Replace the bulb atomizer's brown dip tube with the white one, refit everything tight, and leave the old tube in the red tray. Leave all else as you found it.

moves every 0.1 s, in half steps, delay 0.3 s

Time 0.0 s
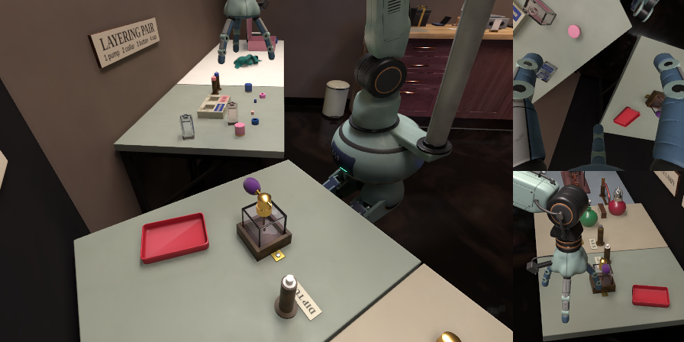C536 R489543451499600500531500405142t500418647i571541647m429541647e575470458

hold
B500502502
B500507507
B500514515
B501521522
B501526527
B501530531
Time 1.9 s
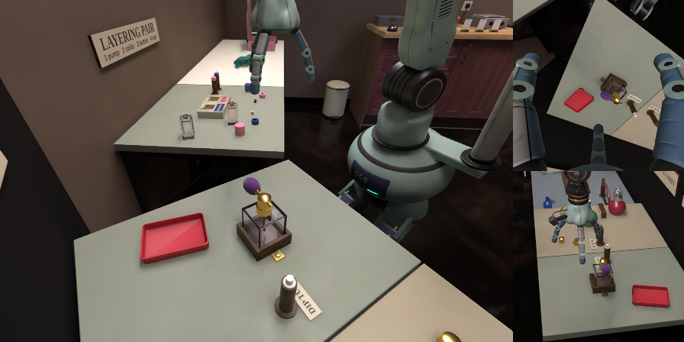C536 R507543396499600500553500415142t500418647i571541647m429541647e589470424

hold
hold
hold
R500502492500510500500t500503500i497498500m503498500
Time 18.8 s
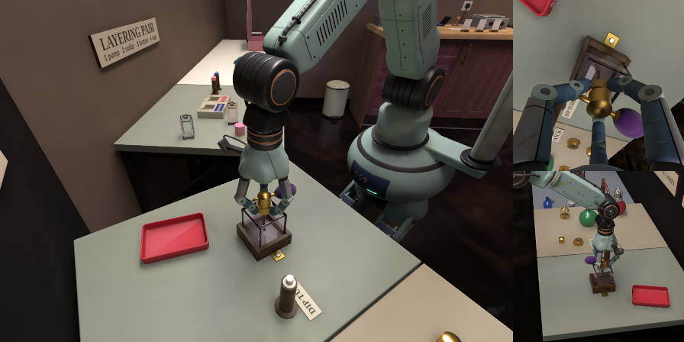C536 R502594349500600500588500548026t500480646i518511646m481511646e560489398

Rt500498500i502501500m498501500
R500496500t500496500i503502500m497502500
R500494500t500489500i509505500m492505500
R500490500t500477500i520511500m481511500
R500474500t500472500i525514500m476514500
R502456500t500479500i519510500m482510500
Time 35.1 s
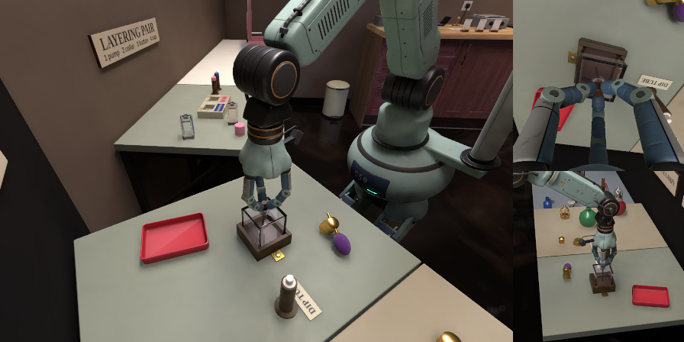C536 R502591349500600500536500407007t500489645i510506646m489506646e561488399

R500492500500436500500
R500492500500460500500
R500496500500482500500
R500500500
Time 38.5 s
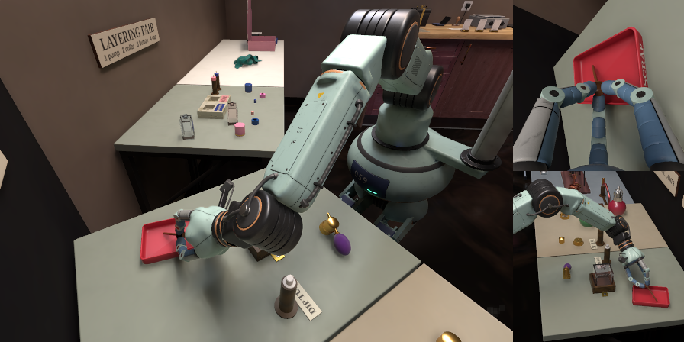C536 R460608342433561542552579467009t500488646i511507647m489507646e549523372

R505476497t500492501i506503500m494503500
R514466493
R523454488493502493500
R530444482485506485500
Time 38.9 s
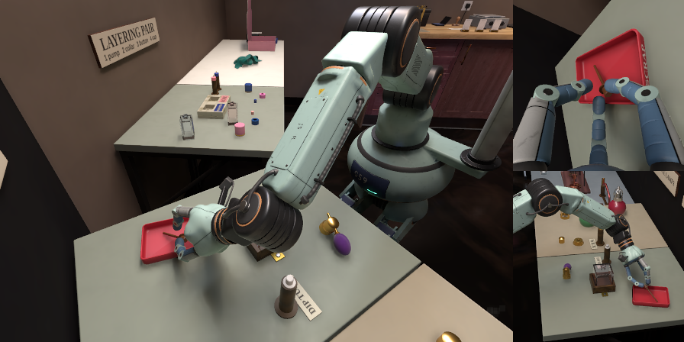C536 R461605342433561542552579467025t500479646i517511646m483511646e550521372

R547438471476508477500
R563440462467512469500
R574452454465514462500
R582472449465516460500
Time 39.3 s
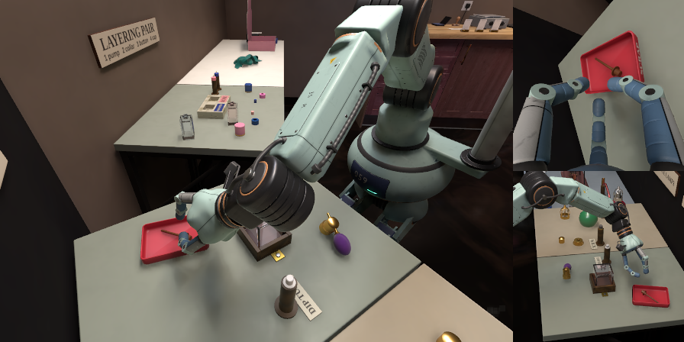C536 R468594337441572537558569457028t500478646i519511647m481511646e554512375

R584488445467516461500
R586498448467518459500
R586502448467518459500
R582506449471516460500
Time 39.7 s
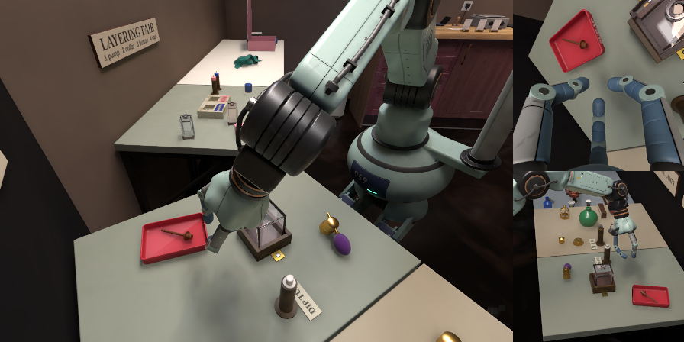C536 R484587328464590523566542438028t500478646i519511647m481511646e558506378

R570510457480514467500
R558514465486510477500
R542514476492504488500
R528512483
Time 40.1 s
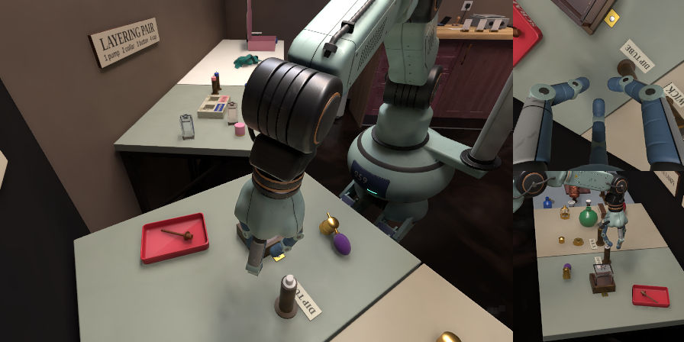C536 R504588315495600503564506424028t500478646i519511647m481511646e559504379

R514506493
hold
R500502500
hold
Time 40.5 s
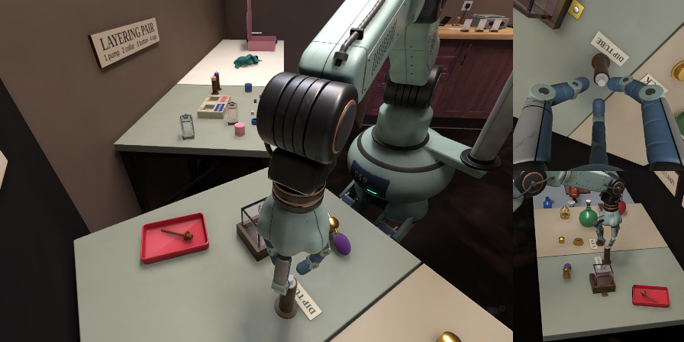C536 R511591311500600500563500422028t500478646i519511647m481511646e560503378

R500500500
hold
R502508500t500505500i496497500m503497500
R504522501
R504528499t500505500i496497500m504498500
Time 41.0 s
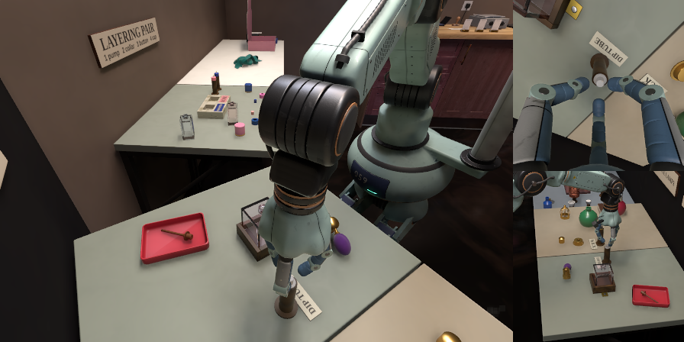C536 R511591311500600500563500422028t500478646i519511647m481511646e560503378

R502522498t500505500i496497500m504498500
R500512500t500505500i496497500m504498500
Rt500505500i496498500m504498500
Rt500505500i495498500m504498500
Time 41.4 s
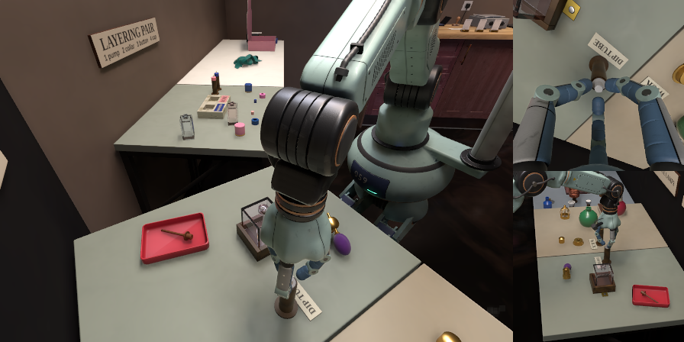C536 R511595311500600500563500422019t500483646i515509647m484509646e560504377

Rt500501500i495497500m504498500
Rt500501500i498499499m501499500
Rt500506497i492495495m507496496
R500502500t500511494i487492491m513493492
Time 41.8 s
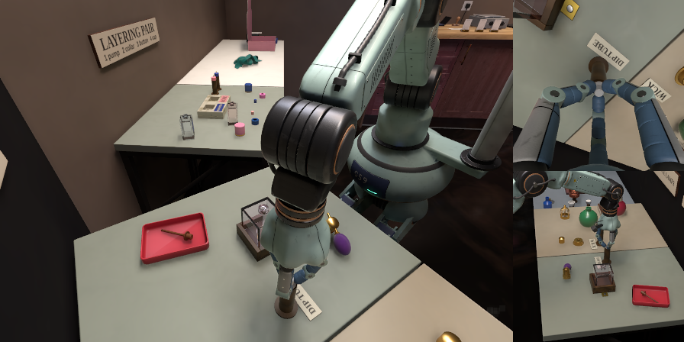C536 R511596311500600500563500422010t500488647i512507648m488507647e560505377

Rt500514492i483490489m516491489
R500496500t500509495i489494493m511494493
R500490500i489493493
R500470500t500508496
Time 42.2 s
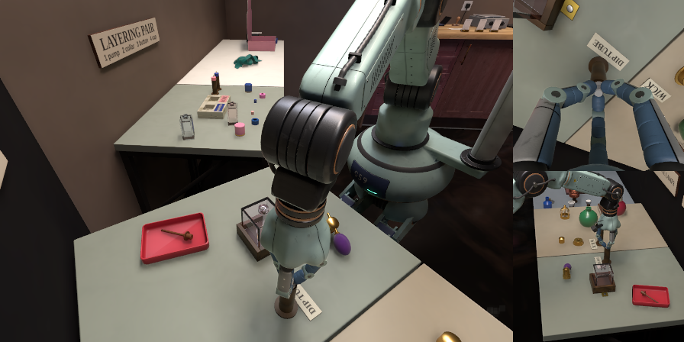C536 R511596311500600500563500422008t500489647i510506647m489506647e560505377

R500446500
R500424500
R500406500
R497410514500498500500
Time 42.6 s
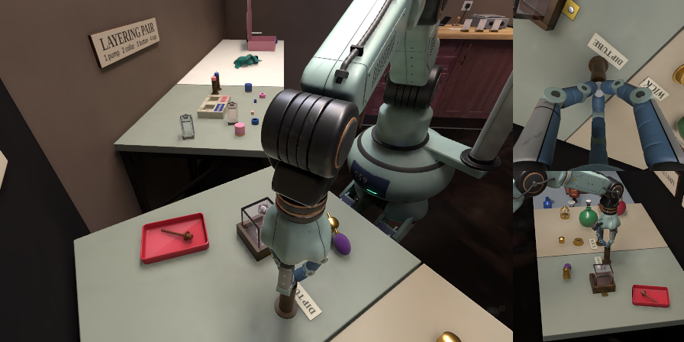C536 R511591311500600500563500422007t500489646i510506647m489506646e561503378

R490430541500494498500t500509496i488493493m512493493
R483456566500482498500t500508496i489493493m512494493
R477484583500464500500
R478500591500448500500
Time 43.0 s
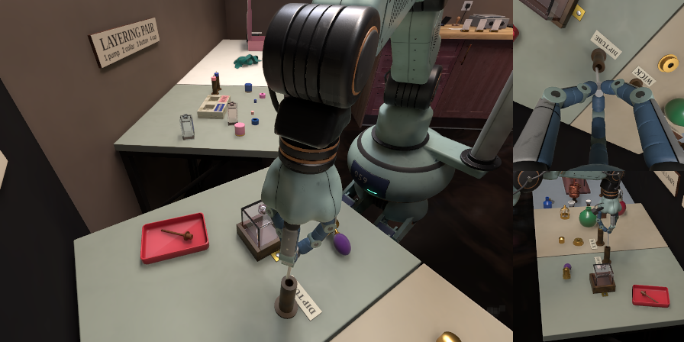C536 R511575312499600500563500423007t500489646i510506647m489506646e563499381

R477506593502444500500t500509496i488493493m512493493
R479506587502444500500t500510495i486492492m514492492
R480506578500444500500t500511494i485491490m515491490
R484504560500456500500t500512494i484490490m516491490
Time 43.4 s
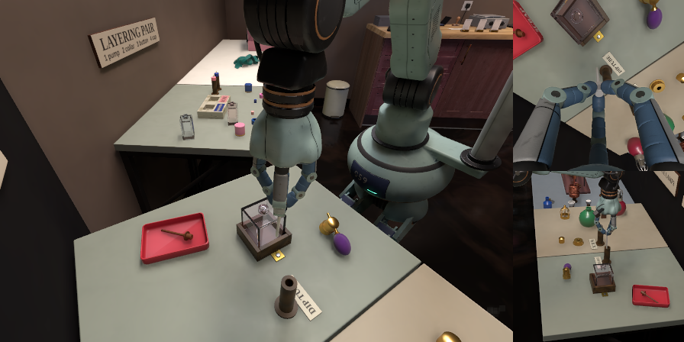C536 R506570331500600499584500445008t500489646i510506647m489506646e565488395

R489502543502474500500
R493502525502488500500t500509495i486492491m514492491
Rt500507496i488493493m512493493
R500500502
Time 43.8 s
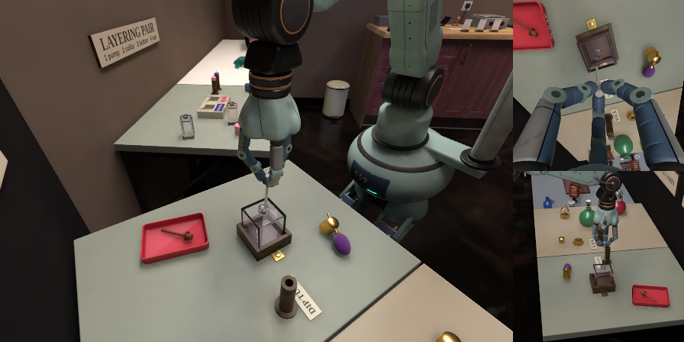C536 R502571347500600499598500478007t500490646i510506647m489506646e566484402

Rm512494493
Ri489493493
R500502500500500498500t500509496i487492492m513493492
R500508500499500494500
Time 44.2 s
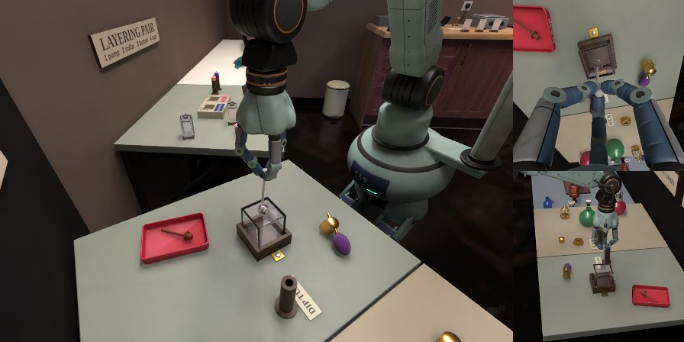C536 R502571349500600500598500481008t500489646i510506647m489506646e566483403

R498518500499500494500
R498524500
R500536500
R502554500
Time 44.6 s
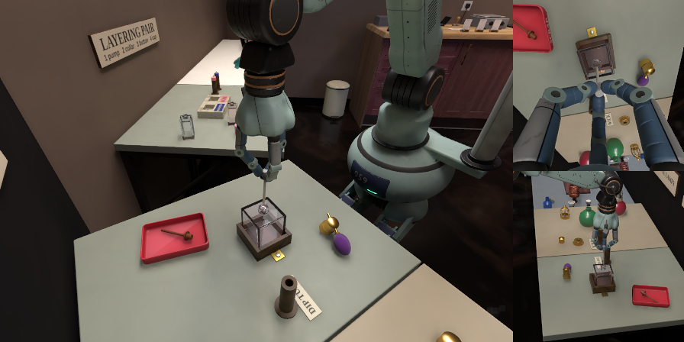C536 R502572349503600500598497481007t500489646i510506647m489506646e565484402

R502562500
R500558500
R500546500
R500532500
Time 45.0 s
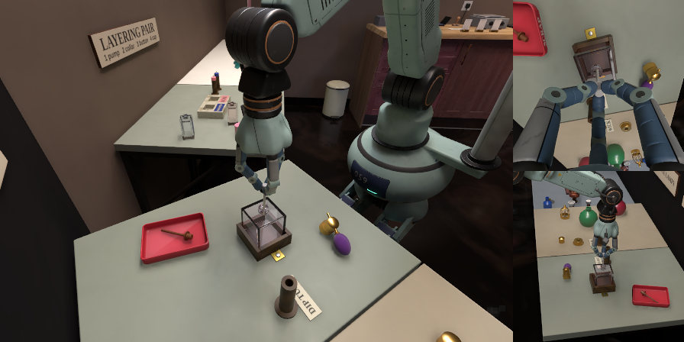C536 R502583349503600500598497481007t500489646i510506647m489506646e562487400

R500522500
R500518500
R500516500t500510495i486492491m515492491
R500516500t500511494i484491490m516491490
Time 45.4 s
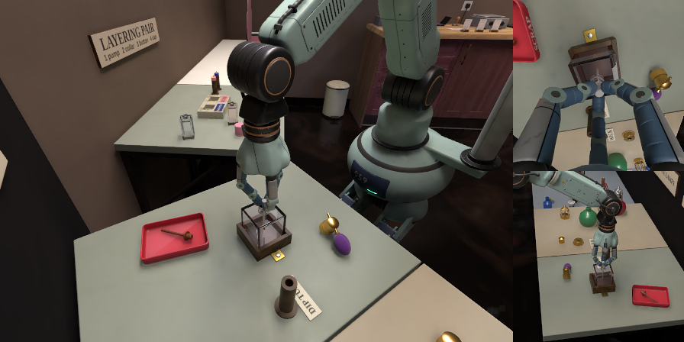C536 R502591349503600500598497481007t500489646i510506647m489506646e560489398

R500518500t500513493i482490489m518490488
Rt500514492i481489488
R500514500
R500504500
R500500500
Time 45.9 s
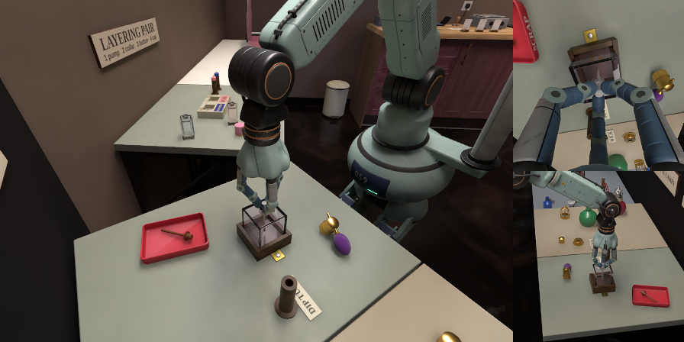C536 R502592349503600499598497481007t500490646i510506646m489506646e560489398

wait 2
Rt500507497i490494495m510494495
R500498500t500501500i499500500m501500500
Rt500498500i502501500m498501500
R500496500t500496500i504502500m496502500
R500486500t500489499i509505499m491505499
R506474499502502500500t500477500i519511500m481511500
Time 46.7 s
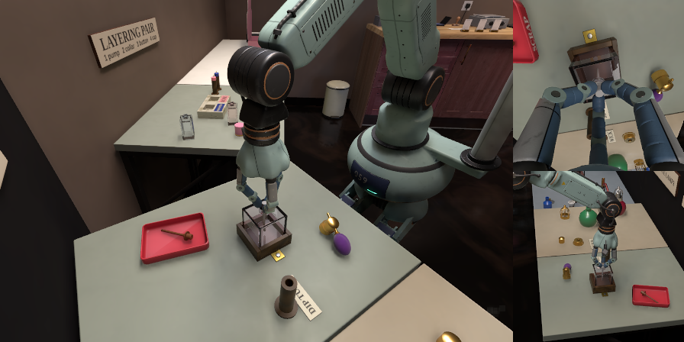C536 R502592349503600500598497481008t500489646i511506647m489507646e560489398

R535464497507512505500t500469500i527515500m473516500
R568462495512524511500t500469500i527515500m473515500
R601478496517538518500t500480500m482510500
R623500496522548523500
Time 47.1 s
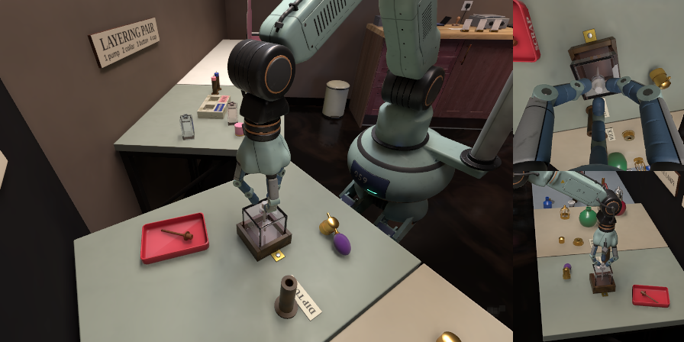C536 R503588349503600501598498479040t500472646i524514647m476514646e563486399

R629514495521550527500
R622524494519550528500i502501500
R593550496516550530500
R556574497515544529500
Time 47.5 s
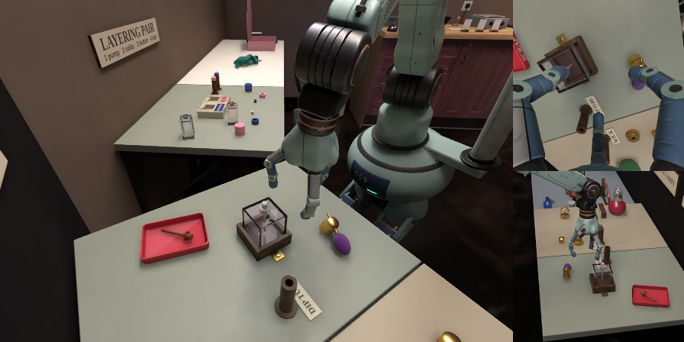C536 R526585348490598515586516452090t500446646i546526646m454526647e577479400

R525568497508530520500
R509548498504516509500
R502524500
hold
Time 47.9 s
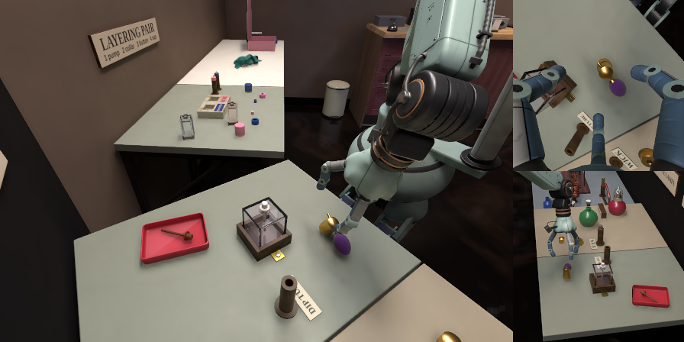C536 R543594348478593530563538432091t500446647i547527646m454527647e580482393

hold
hold
R492522509498498500500t500512500i489494500m510494500
R486546518
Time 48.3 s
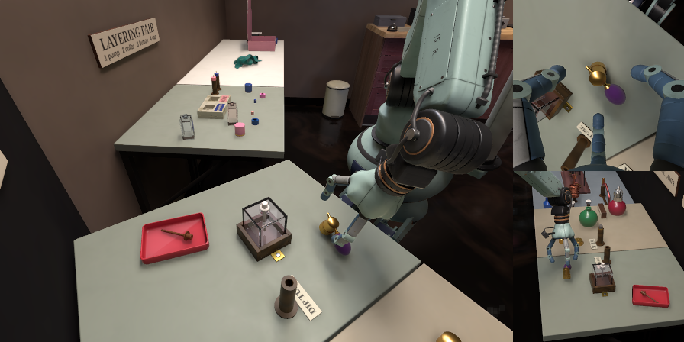C536 R544601348476591534556541428091t500446647i547527646m454527647e579485388

R486556522498498500500t500512500i489494500m510494500
R488554520t500512500i490494500m511494500
R489540514t500512500i490494500m511494500
R494522509t500512500i489494500m511494500
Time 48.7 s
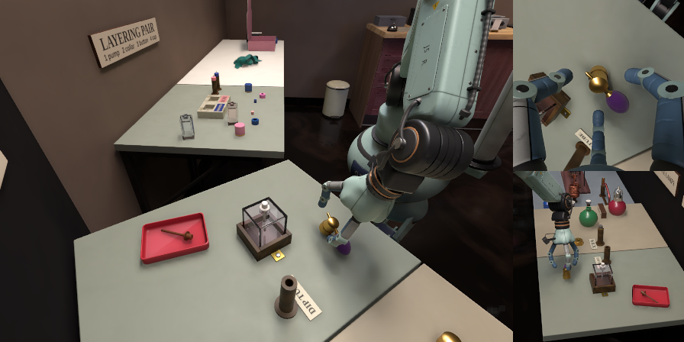C536 R541609351476591533557540429069t500458647i537521647m463521647e576487386

R497508504t500512500i489494500m511494500
Rt500512500i489494500m511494500
R500500500t500502499i497498499m503498499
Rt500508497i490494496m510494496
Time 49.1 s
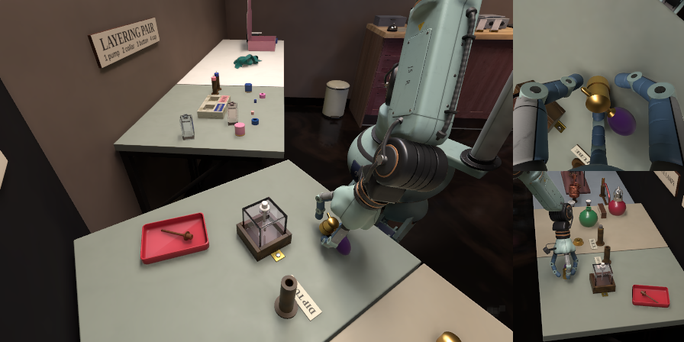C536 R540615353476592532558540429041t500473647i525514647m475514647e574490384

Rt500514494i483490491m517490491
R500498500t500518492i478488488m522487488
R500490500t500516493
R500478500m520488489
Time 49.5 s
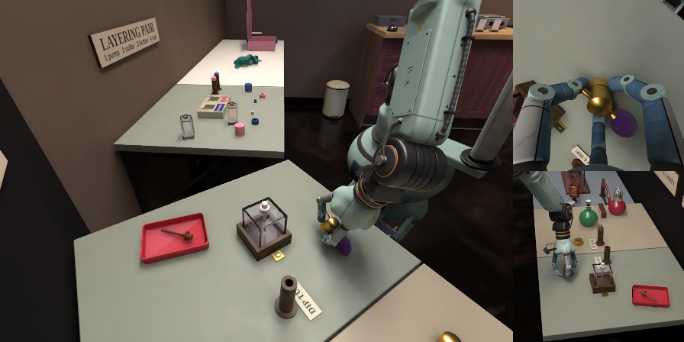C536 R540615353476592532557540429026t500480645i519511646m481511646e574490384

R500454500i480488489
R500432500
R500412500499496496500
R498404500497492493500
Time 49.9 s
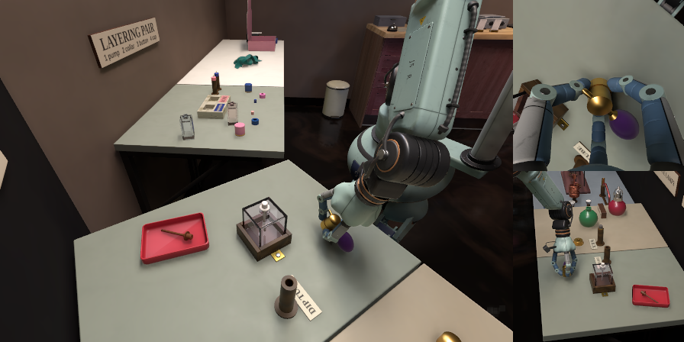C536 R540609353476592532557540429025t500480646i518511645m482511646e576487387

R484406501495480485500
R464418499493466476500
R434448495487458473500
R410480492485454475500
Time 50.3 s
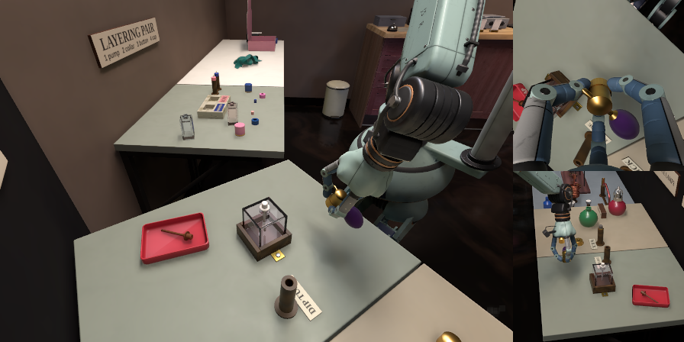C536 R539589353479594528565535433025t500480646i518510646m482511646e580479399

R400498490484452476500
R400506490482454478500
R408508492481456482500
R420506494484462489500
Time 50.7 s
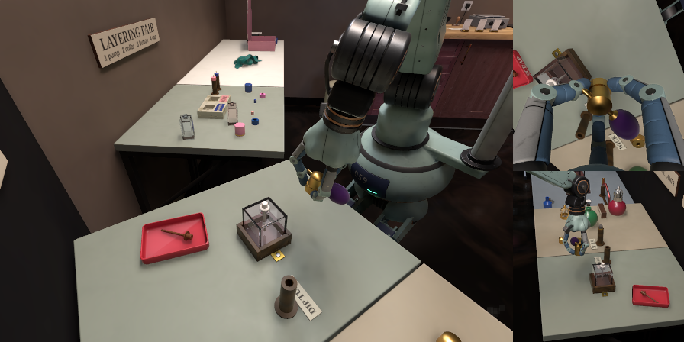C536 R521583351491599513589513456025t500480646i518510645m482510646e575479403

R442504497489478494500
R464504497495492497500
R482502496
R494500499
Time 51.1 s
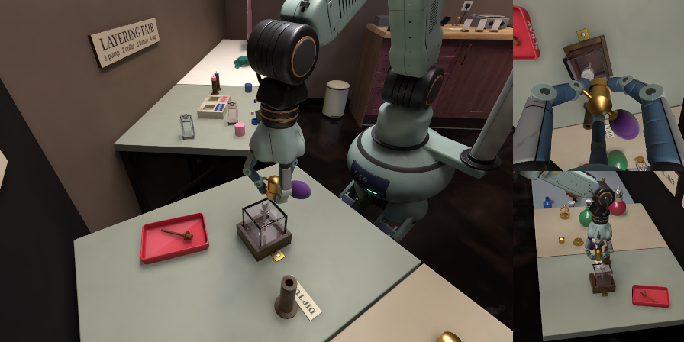C536 R504584350500600500598500480025t500480646i518510645m482510646e564485401

hold
R502500500500500502500
hold
hold
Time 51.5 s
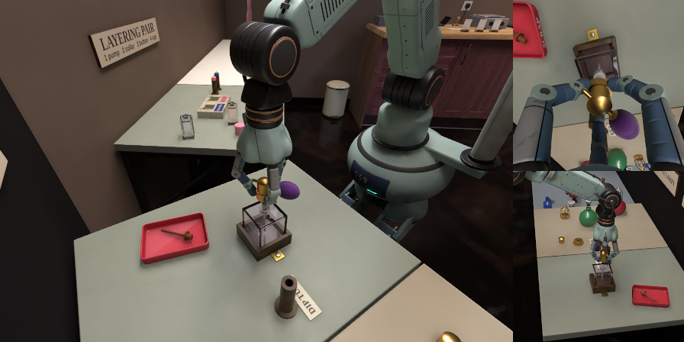C536 R502584349501600500598499481025t500480646i518510645m482510646e563486400

R500510500506500501500
R502522498512500502500
R502528498
R500528498
